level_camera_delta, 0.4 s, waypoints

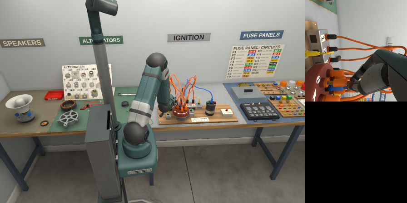R 158 874 1200, 67 63 38, -24 -30 92, 0, tips 16 38 125, 16 55 126, 6 45 63. Base. Camera 1895, -1 58 81, 100 2 0

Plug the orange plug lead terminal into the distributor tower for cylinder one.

R500504500t501520493i504479492m500500500 B500500500
